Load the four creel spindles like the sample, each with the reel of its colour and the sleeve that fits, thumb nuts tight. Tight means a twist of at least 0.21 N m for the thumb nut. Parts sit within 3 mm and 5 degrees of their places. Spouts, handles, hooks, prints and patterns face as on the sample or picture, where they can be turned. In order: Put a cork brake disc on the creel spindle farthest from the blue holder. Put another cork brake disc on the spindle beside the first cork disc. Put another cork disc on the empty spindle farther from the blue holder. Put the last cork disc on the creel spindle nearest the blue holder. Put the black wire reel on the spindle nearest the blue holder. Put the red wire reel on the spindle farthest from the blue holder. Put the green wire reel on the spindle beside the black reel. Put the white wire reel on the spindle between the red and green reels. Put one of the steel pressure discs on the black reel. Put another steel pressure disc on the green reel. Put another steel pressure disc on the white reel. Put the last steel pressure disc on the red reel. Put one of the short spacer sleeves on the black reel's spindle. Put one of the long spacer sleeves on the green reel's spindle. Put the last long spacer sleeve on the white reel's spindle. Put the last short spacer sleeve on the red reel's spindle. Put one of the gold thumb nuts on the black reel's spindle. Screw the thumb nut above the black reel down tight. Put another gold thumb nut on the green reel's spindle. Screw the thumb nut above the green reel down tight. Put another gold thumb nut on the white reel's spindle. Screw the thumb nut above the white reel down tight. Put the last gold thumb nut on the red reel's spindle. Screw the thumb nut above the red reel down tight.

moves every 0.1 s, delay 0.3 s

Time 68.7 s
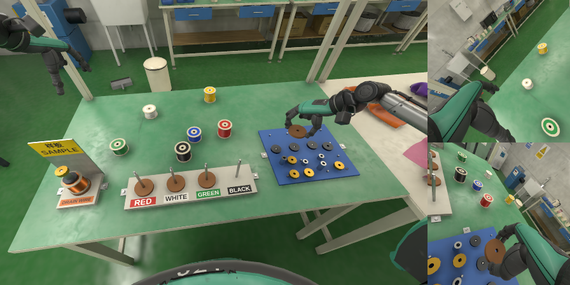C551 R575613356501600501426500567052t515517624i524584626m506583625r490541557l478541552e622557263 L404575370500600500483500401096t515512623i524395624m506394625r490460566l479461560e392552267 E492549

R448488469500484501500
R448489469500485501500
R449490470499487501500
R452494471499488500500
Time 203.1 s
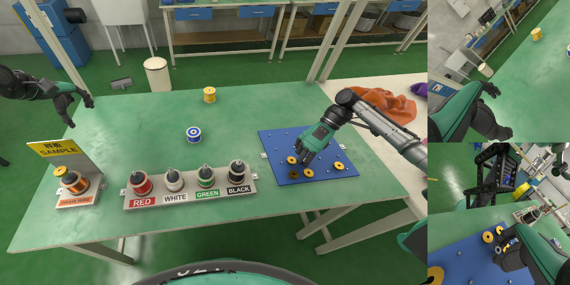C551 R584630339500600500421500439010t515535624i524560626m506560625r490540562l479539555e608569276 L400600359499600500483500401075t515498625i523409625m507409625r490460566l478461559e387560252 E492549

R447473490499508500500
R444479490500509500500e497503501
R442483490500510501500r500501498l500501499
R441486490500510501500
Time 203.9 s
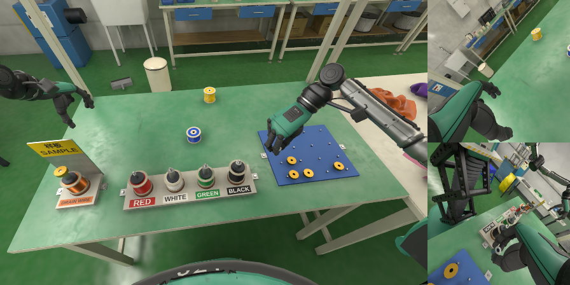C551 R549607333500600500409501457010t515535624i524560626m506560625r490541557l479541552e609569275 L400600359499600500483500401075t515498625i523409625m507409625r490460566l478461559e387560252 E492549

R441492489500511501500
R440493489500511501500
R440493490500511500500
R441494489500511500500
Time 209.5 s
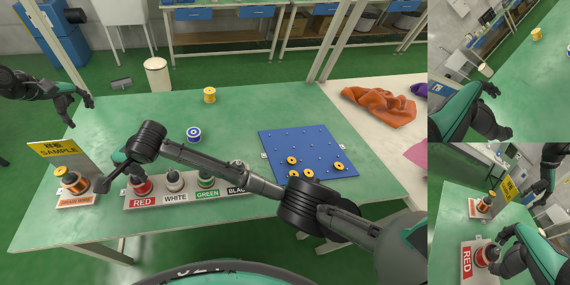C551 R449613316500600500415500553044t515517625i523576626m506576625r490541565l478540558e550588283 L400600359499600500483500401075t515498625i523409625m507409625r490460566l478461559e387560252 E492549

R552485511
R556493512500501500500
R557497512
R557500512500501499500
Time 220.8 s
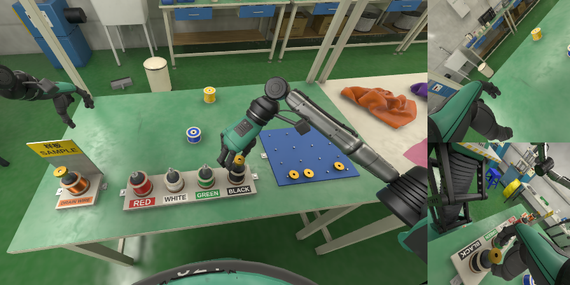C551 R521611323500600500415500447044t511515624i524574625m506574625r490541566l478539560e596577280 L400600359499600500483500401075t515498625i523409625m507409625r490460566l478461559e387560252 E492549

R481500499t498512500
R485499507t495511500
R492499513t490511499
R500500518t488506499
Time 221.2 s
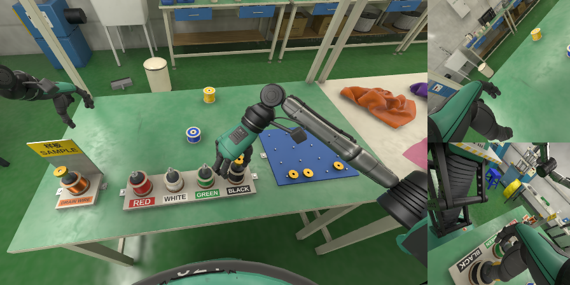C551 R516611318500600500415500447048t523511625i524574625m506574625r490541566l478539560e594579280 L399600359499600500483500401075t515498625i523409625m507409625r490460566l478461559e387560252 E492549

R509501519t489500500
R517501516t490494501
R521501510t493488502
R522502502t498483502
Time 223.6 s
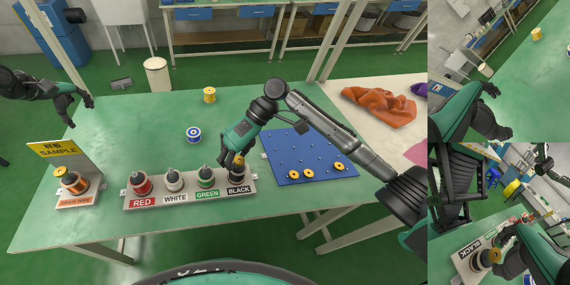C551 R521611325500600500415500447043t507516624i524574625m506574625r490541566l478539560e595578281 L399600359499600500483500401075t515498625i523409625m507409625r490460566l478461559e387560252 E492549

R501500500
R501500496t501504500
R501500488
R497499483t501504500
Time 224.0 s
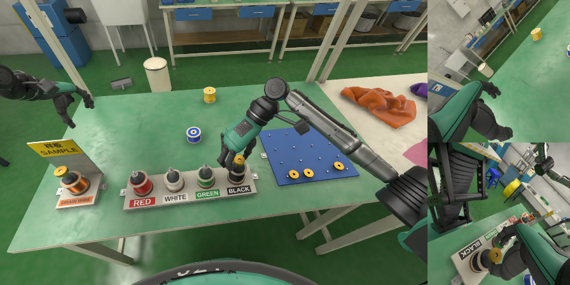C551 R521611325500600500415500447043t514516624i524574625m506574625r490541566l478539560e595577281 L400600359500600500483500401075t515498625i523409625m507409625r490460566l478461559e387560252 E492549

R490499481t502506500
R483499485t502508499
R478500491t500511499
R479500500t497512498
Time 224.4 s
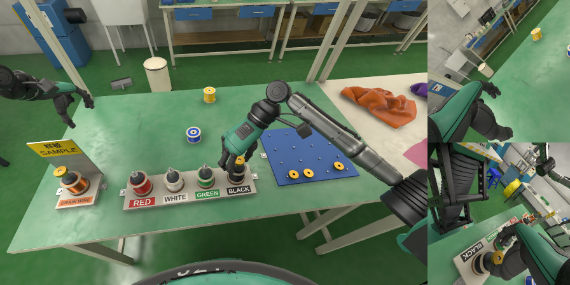C551 R521611321500600500415500447045t514514625i524574625m506574625r490541566l478539560e596578279 L400600359499600500483500401075t515498625i523409625m507409625r490460566l478461559e387560252 E492549

R483500510t494509499
R491500516t493505499
R501500519t494499500
R510500518t496496500
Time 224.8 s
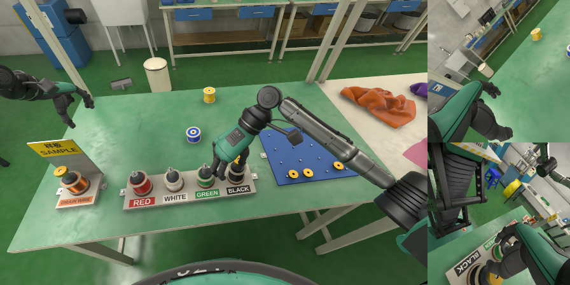C551 R515611318500600500415500447038t521521624i524574625m506574625r490541566l478539560e593580280 L400600359499600500483500401075t515498625i523409625m507409625r490460566l478461559e387560253 E492549

R517500514t497493501
R521501508t499490502
R521501500t502488502
R517501491t506490502
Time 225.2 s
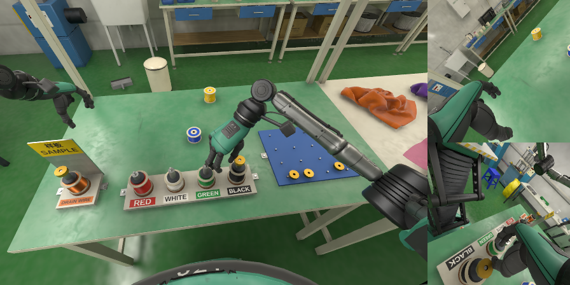C551 R514611324500600500415500447029t513530622i524574625m506574625r490541566l478539560e590579283 L400600359500600500483500401075t515498625i523409625m507409625r490460566l478461559e387560252 E492549

R509500483t508493501
R499499480t506497500
R490499481t504500500
R484500487t503504500
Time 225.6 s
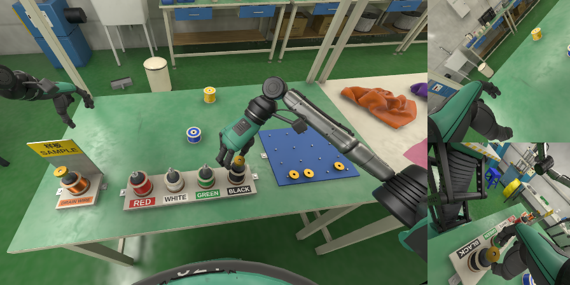C551 R521611325500600500415500447041t510518624i524574625m506574625r490541566l478539560e595578281 L400600359499600500483500401075t515498625i523409625m507409625r490460566l478461559e387560252 E492549

R480500493t500507500
R480500501t497509500
R483499509t494510499
R491500516t492507499
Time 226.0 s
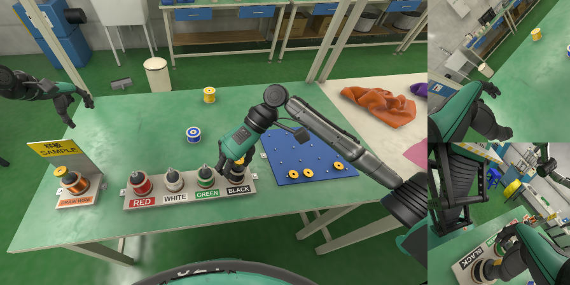C551 R518611318500600500415500447048t519511625i524574625m506574625r490541566l478539560e596579279 L399600359499600500483500401075t515498625i523409625m507409625r490460566l478461559e387560252 E492549

R501501521t490502499
R510501521t490497500
R518501517t491492501
R522501510t495488502
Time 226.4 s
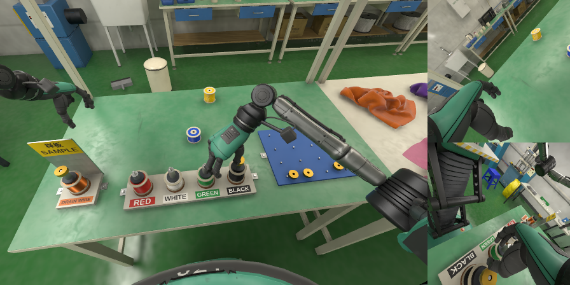C551 R512611320500600500415500447034t521525624i524574625m506574625r490541566l478539560e591580282 L400600359499600500483500401075t515498625i523409625m507409625r490460566l478461559e387560253 E492549

R522501501t500487502
R516501492t504489502
R509500484t506494501
R499499482t505499500
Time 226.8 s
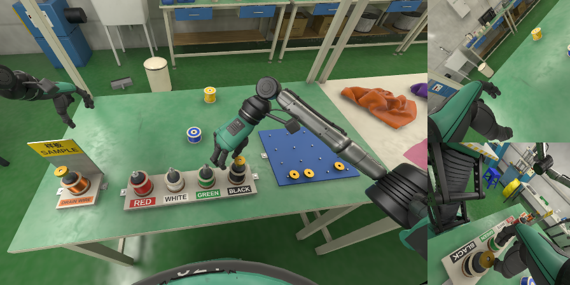C551 R517611326500600500415500447034t508525623i524574625m506574625r490541566l478539560e592578283 L400600359500600500483500401075t515498625i523409625m507409625r490460566l478461559e387560252 E492549

R490500482t505502500
R484500487t504505500
R480500492t501509500
R480500501t498512499
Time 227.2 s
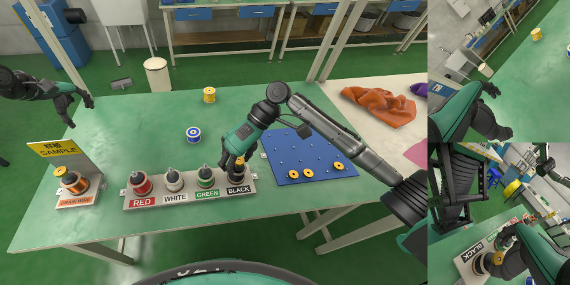C551 R521612321500600500415500447047t513512625i524574625m506574625r490541566l478539560e596578279 L399600359499600500483500401075t515498625i523409625m507409625r490460566l478461559e387560252 E492549

R482499509t494512499
R490499516t491510499
R499500521t490504499
R509501521t492499500
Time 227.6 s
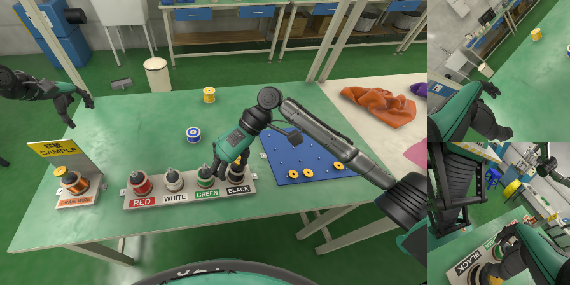C551 R515612318500600500415500447045t524514625i524574625m506574625r490541566l478539560e594580280 L399600359499600500483500401075t515498625i523409625m507409625r490460566l478461559e387560253 E492549

R517501517t493494500
R522501509t496490501
R523501501t500487502
R519500497t505488502
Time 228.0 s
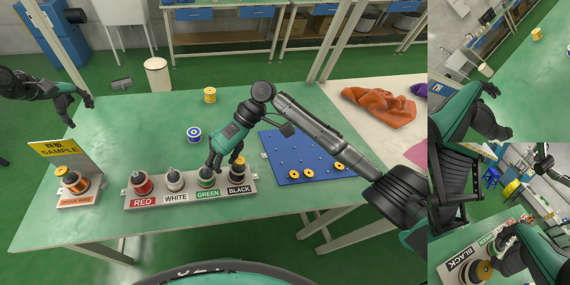C551 R514611324500600500415500447029t514530622i524574625m506574625r490541566l478539560e591579283 L400600359500600500483500401075t515498625i523409625m507409625r490460566l478461559e388560252 E492549

R515499499t508491502
R509498502t507495501
Rt504501500
Rt502504500
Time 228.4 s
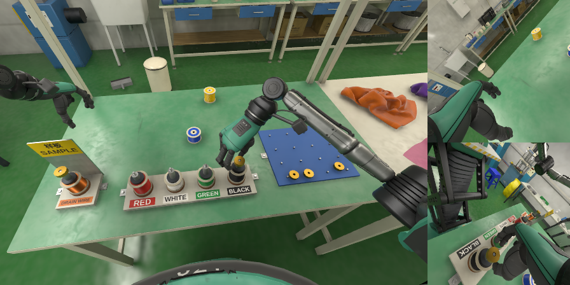C551 R521612325500600500415500447040t509519624i524574625m506574625r490541566l478539560e594578281 L400600359500600500483500401075t515498625i523409625m507409625r490460566l478461559e387560252 E492549

Rt500504500
hold
Rt500503500i500498500m500497500
R500499500500496500500t500508500i500493501m500492500
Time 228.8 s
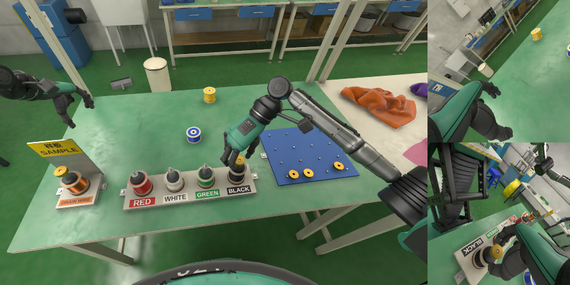C551 R523611326500600500415500447042t515517624i524574625m506574625r490541566l478539560e596577281 L400600359499600500483500401075t515498625i523409625m507409625r490460566l478461559e387560252 E492549

R500499500500492500500t500512500i500489501m500488500
R500500500500493500500t500512500i500489500m500489500
Rt500504499i499498499m500498499l501500499
Rt501518494i498492497m500493496r500500498l501501498
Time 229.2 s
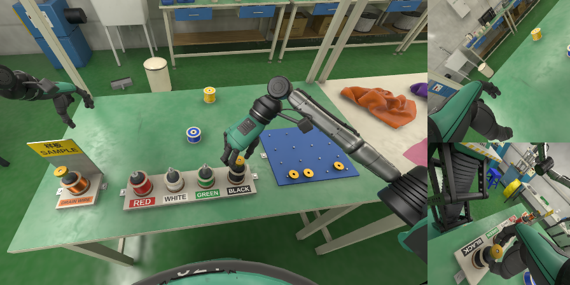C551 R523611326500600500416500445035t515521625i524572625m506571625r490541566l478539560e595577281 L400600359499600500483500401075t515498625i523409625m507409625r490460566l478461559e387560252 E492549

Rt503533486i497485494m500486492r500500497l501500497
Rt504539482i498481493m499482491l501500497
R500500500500502500500t504537483r500500497l501500497
R500499499500512500500t504538482i497479492m499480491r500500497
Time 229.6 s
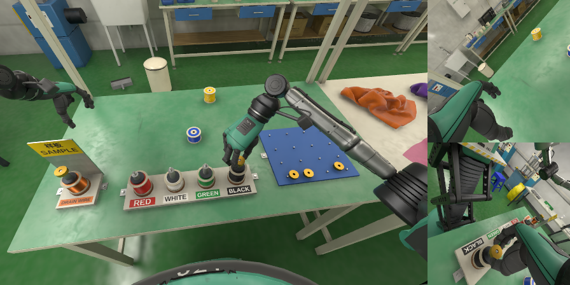C551 R523611326500600500420500440025t515527625i524567626m506566625r490541566l479539559e594577283 L400600359499600500483500401075t515498625i523409625m507409625r490460566l478461559e387560252 E492549

R500499499500524500500l500500498
R500500499500531500500t504535484i496480493m501482493r500500497l500500498
R500500500500533500500i497481494l500500498
R499500500500533500500t507538482i497479493m501480492r500501497l500501498
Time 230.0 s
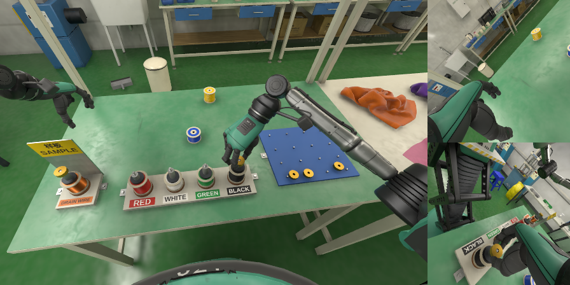C551 R523611326500600500416500445022t515529624i525566625m505565624r490541562l479539556e595577281 L400600359499600500483500401075t515498625i523409625m507409625r490460566l478461559e387560252 E492549

R499500500500533500500m499479491r500501497l500501498
R499500500500533500500m499479490
R500500500500533500500t511539481r500501498l500501499
R499500501500533500500
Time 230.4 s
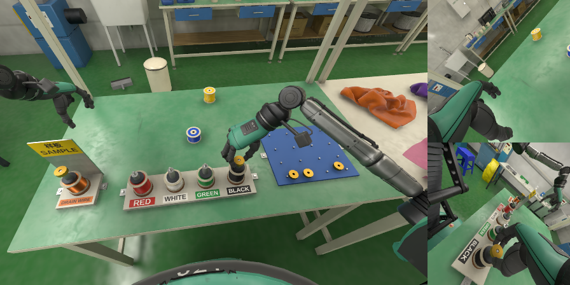C551 R523611326500600500400500491021t511529624i526564625m507566625r490541559l479540553e604578271 L400600359499600500483500401075t515498625i523409625m507409625r490460566l478461559e387560252 E492549

R499500501500531500500t514539482m498478490r500501499l500501499
R500499501500520500500
R500499501500509499500t516539481i494483493r500501499
hold
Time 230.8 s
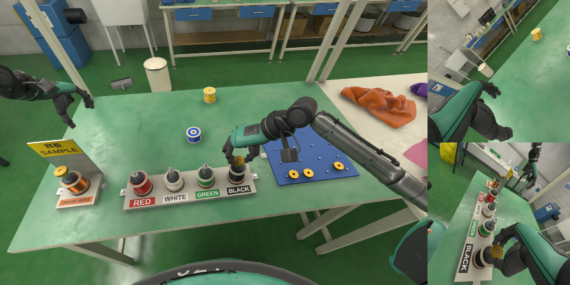C551 R523611326500600500405500530021t509529623i527563625m508566625r490542557l478541551e607578265 L400600359499600500483500401075t515498625i523409625m507409625r490460566l478461559e387560252 E492549

Rt517539481
Rt518540480m500479490
R501500502500494500500t510522494i498490497m500489496
R500500501500482500500t499500500i500499500m499500500
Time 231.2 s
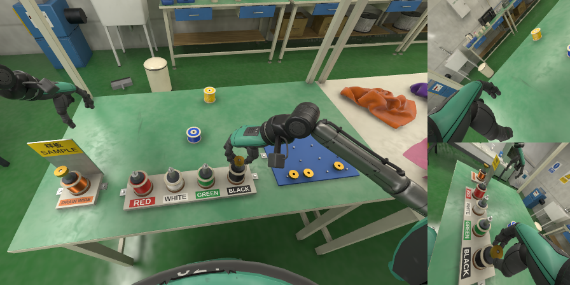C551 R523611325500600500411500546021t508528624i525563625m505566625r490543556l478541551e608578263 L400600359499600500483500401075t515498625i523409625m507409625r490460566l478461559e387560252 E492549

R500500501500472500500t498499500i500500499m499501500
R500500501500468500500t498499499i500501500m500502500
R500500501500467500500t498499499i500501500m500503500
R500499500500467500500t499499499i500502500m500503500
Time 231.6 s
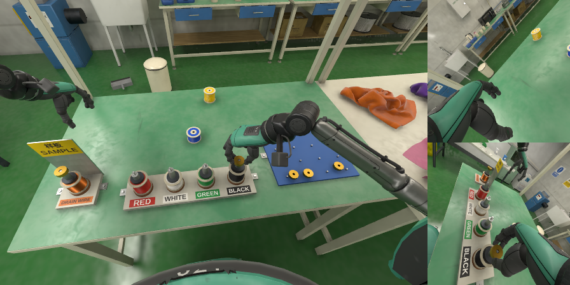C551 R523611326500600500407500537023t511527624i525565625m506566625r490543556l478541551e608578265 L400600359499600500483500401075t515498625i523409625m507409625r490460566l478461559e387560252 E492549

R500500499500467500500t502492500i499508500m500508500r500499504l500500502
R500500499500467500500t504493501i499509500m501506500l500499503
R500499500500474500500t505496501i498506500m501503500r500498507l501498506
R500499500500486500500t504500501i499501500l500499504
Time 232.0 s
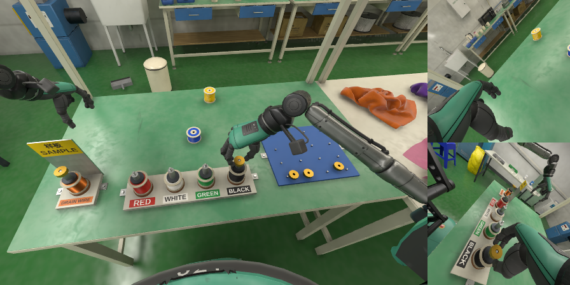C551 R523611326500600500400500493028t508525623i526567626m505569625r490543556l478541551e604577272 L400600359499600500483500401075t515498625i523409625m507409625r490460566l478461559e387560252 E492549

Rr500500504
Rr500500502l500500502
Rt501500500r500500502
Rt501504500i500497500m500497500r500499502l501499503
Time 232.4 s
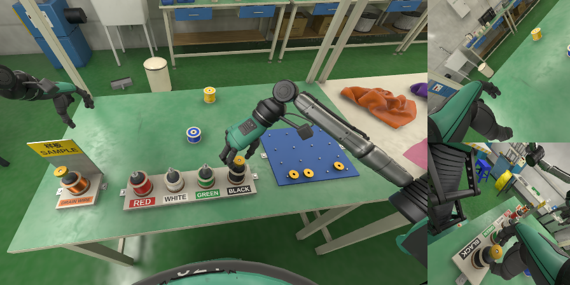C551 R523611326500600500409500459040t513519624i524575625m506574625r490541562l478540556e599576278 L400600359499600500483500401075t515498625i523409625m507409625r490460566l478461559e387560252 E492549

Rt501509500i500491500m500492500
Rt500513500i500488500m500488500
Rt500504499i500498499m500498499
Rt501516495i499494498m500495497r500500499l500501499
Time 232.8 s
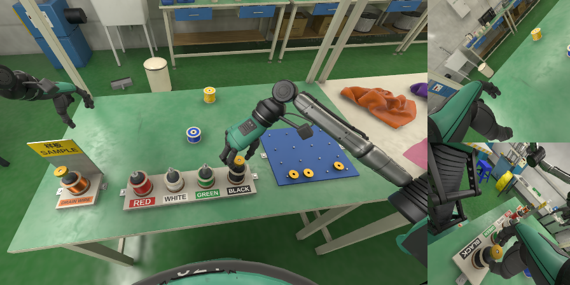C551 R523611326500600500409500459038t515520625i524574626m506573625r490541565l478539558e599576279 L400600359499600500483500401075t515498625i523409625m507409625r490460566l478461559e387560252 E492549

Rt503531487i498487495m499488493r500500497l501500497
R500499500500501501500t505539482i497481494m499482492
R499499499500508501500r500500497l501500497
R499499499500516500500t504538483i497479493m500481493r500500497l500500497
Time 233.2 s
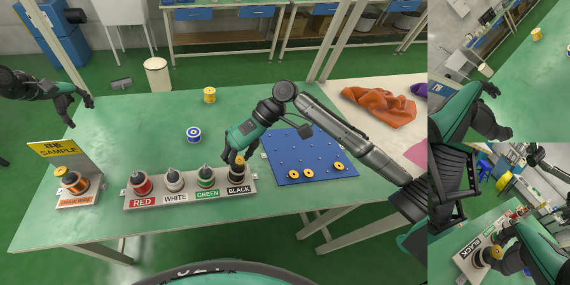C551 R523611326500600500409501459026t515526625i524567625m506568625r490540566l479539559e599576279 L400600359499600500483500401075t515498625i523409625m507409625r490460566l478461559e387560252 E492549

R499499498500520500500
R499499499500521500500t507538482i497481493r500500497l500500498
R499499500500521500500m500481491r500500497l500501498
R499499500500521500500
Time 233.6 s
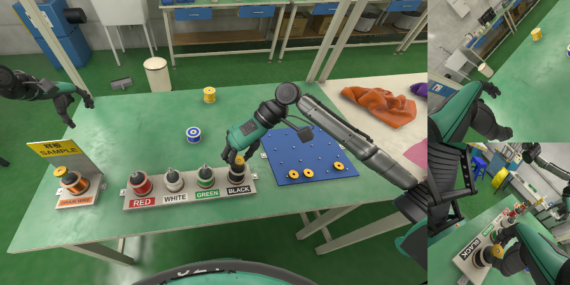C551 R523611326500600500405500469022t513529624i524566625m505567624r491540562l479539556e601577276 L400600359499600500483500401075t515498625i523409625m507409625r490460566l478461559e387560252 E492549

R499499500500522500500t513538482m499480491r499501498l500501498
R499499500500521500500
R499499501500514500500t518538482i497484494l500501499
Rt520539481r500501499l500501499
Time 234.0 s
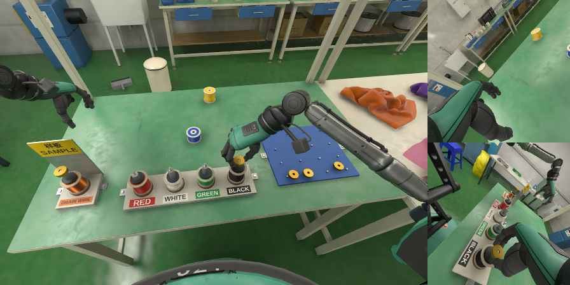C551 R523611325500600500400500500021t506529623i524564624m507567625r491540558l479540553e606576270 L400600359499600500483500401075t515498625i523409625m507409625r490460566l478461559e387560252 E492549

hold
Rt522539481m498479490r500501499l500501499
hold
Rt512521494i498492498m499489496
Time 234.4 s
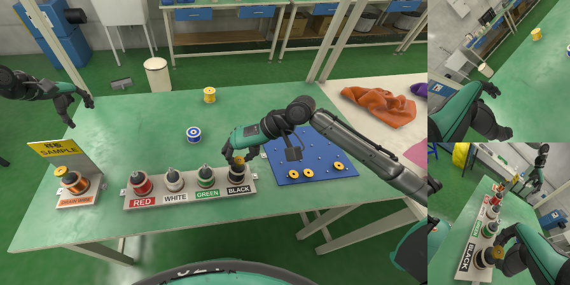C551 R523611325500600500401500515021t505529623i524563624m507567625r490541557l478541552e607576268 L400600359499600500483500401075t515498625i523409625m507409625r490460566l478461559e387560252 E492549

Rt498500500i500499500m501500500l500499500
Rt498499500i500501500m501501501
Rt499499499m501502500
Rt501499500i500502500m501502500
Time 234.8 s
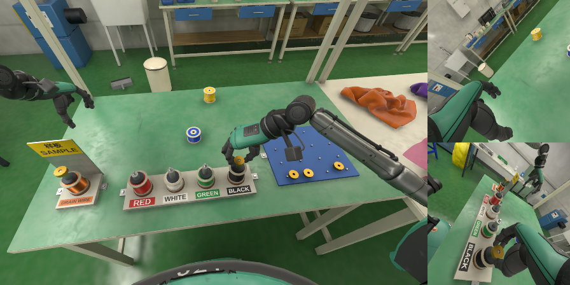C551 R523611325500600500401500515021t507529623i525563625m505567625r490542556l478542551e607576268 L400600359499600500483500401075t515498625i523409625m507409625r490460566l478461559e387560252 E492549

Rt501499499i500502499m501503499
Rt505491500i500510500m500508500r500498503l501500501
Rt507490501i499514500m499508500r500499506l501499505
Rt507492501i499510501m499505500r500499505l501499504
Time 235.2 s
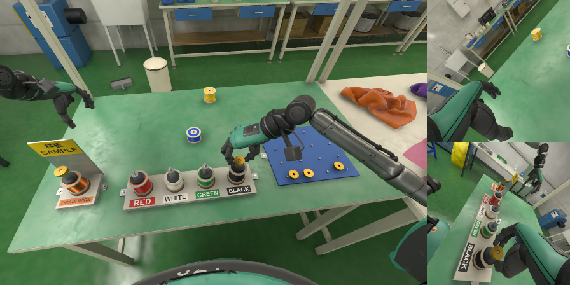C551 R523611325500600500401500516026t505526623i525565625m507569625r490542556l478541551e607576268 L400600359499600500483500401075t515498625i523409625m507409625r490460566l478461559e387560252 E492549

Rt505497501i499503501m500501500r500500503
R502492500t503500500m500499500r500500502l500499504
R505477500500499500500t502501500r500500502l500499504
R516471502500497500500r500500502
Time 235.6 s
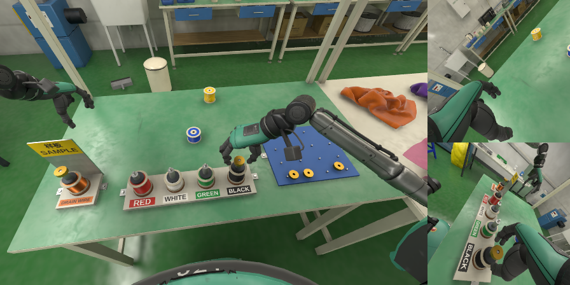C551 R523611325500600500401500516045t511517624i525578625m506577625r490540561l479540555e607576268 L400600359499600500483500401075t515498625i523409625m507409625r490460566l478461559e387560252 E492549

R532478504500495500500r500500502
R547491506500494500500r500500502l501500501
R555501507500493500500r500500502
R558508507500491500500
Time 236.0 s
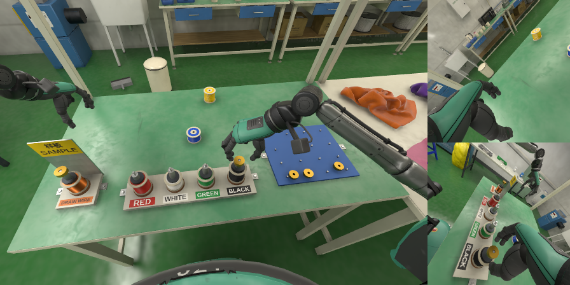C551 R526604325500600500401500514044t514517624i524577626m506577625r490540564l478539559e609574269 L400600359499600500483500401075t515498625i523409625m507409625r490460566l478461559e387560252 E492549

R558511507500490500500
R558513507500490500500
R557515507500490499500
R557516507500490499500
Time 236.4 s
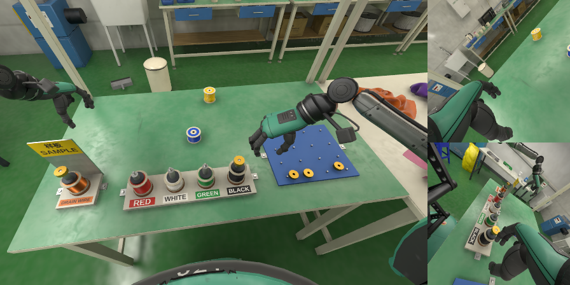C551 R546603328500600500400500504044t514517624i524577626m506576625r490540566l479539560e618565263 L400600359500600500483500401075t515498625i523409625m507409625r490460566l478461559e387560252 E492549

R557516507500490499500
R557517507500490499500
R556518507500489499500
R555519507500490500500
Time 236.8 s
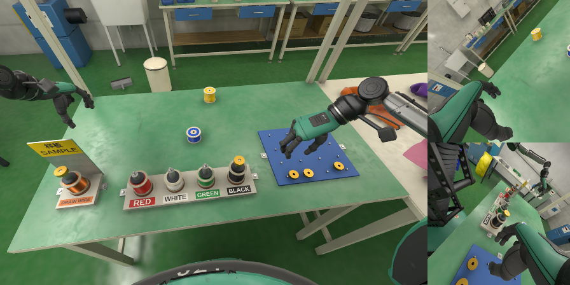C551 R569609331500600500400500490044t514517624i524577626m506576625r490540566l479539560e622560259 L400600359500600500483500401075t515498625i523409625m507409625r490460566l478461559e387560252 E492549

R555521507500490499500
R553523507500491499500
R548527506500492499500
R537529505500494499500
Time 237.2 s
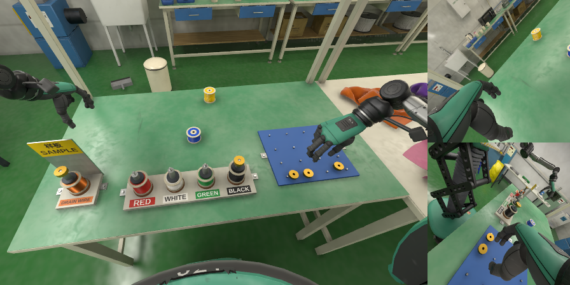C551 R591616333499600500403499477044t514517624i524577626m506576625r490540566l479539560e621561261 L400600359499600500483500401075t515498625i523409625m507409625r490460566l478461559e387560252 E492549

R521530503500496498500
R508526502
R501519501
R500510500
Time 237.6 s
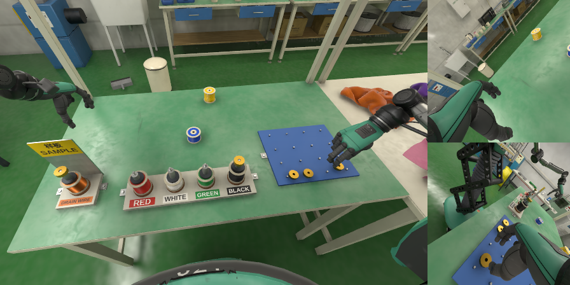C551 R611626335498600500406499467044t514517624i524577626m506576625r490540566l479539560e616564268 L400600359499600500483500401075t515498625i523409625m507409625r490460566l478461559e387560252 E492549

R500505500
hold
hold
hold
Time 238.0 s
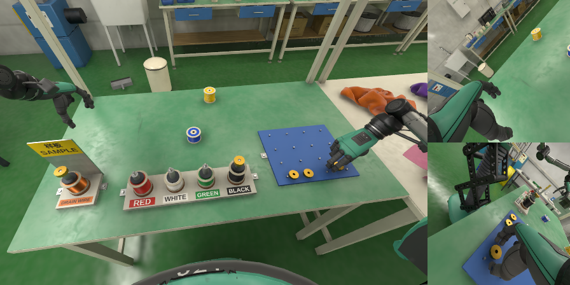C551 R613634335500600500406500465044t514517624i524577626m506576625r490540566l479539560e613566272 L400600359499600500483500401075t515498625i523409625m507409625r490460566l478461559e387560252 E492549

hold
Rt501502500i500496499m500498500
Rt501504500i500494499m500495500
Rt501504500i500494500
Rt500504500i500496500m500495500
Rt500503500i500496500m500495500
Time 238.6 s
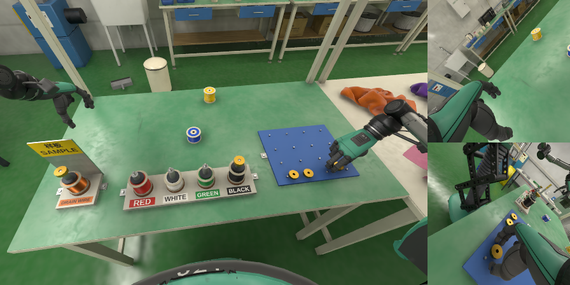C551 R613635336500600500406500465042t515518624i524575625m506575625r490540566l479539560e613566272 L400600359499600500483500401075t515498625i523409625m507409625r490460566l478461559e387560252 E492549

Rt500503500i500495500m500495500
Rt500503500m500495500
Rt500503500i500496500m500495500
Rt500499500i499500500m500495500
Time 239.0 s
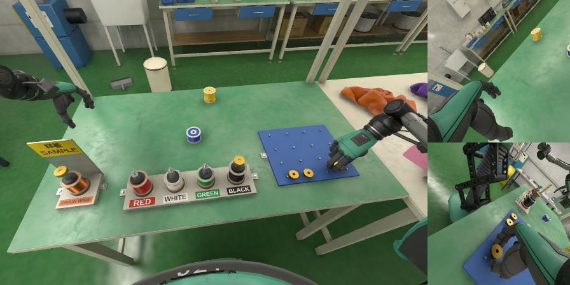C551 R613635336500600500406500465032t515522624i524569625m506570625r490540566l479539560e613566272 L400600359499600500483500401075t515498625i523409625m507409625r490460566l478461559e387560252 E492549

Rt500502500i499499500m500499500
Rt501510498i499496499m500497498r500500498l500500498
Rt501514497i499494498m500497498r500500497l500500497
R500498500t501511498i500495499l501500497
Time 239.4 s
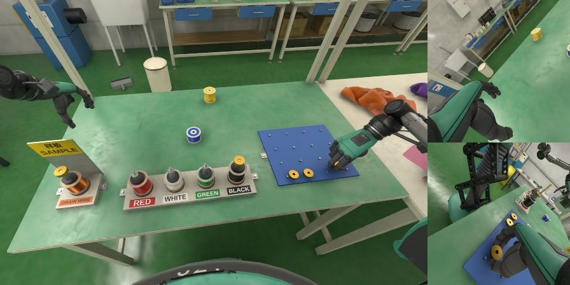C551 R613635336500600500406500465027t515523624i524566625m506565626r490540566l479539560e613566272 L400600359499600500483500401075t515498625i523409625m507409625r490460566l478461559e387560252 E492549

R499489500t500511498i499494499m500496499r500500497l501501497
R497478499r500500497
R488467498500499500500t500512497i499492498m499493498l500500498
R475461496500498500500t501513497r500500497l500500498
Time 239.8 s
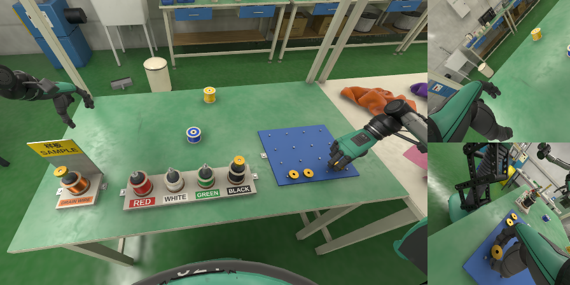C551 R613635336500600500406500465025t515525624i524566625m506565625r490540563l479539557e613566272 L400600359499600500483500401075t515498625i523409625m507409625r490460566l478461559e387560252 E492549

R460463495500497501500t501515496i499491497m500492497l500500498
R450470494t502516496m500492497r500501497l500501498e508494489
R444477493499498501500t502517496i499491498l500501498e504497494
R443481493499497500500
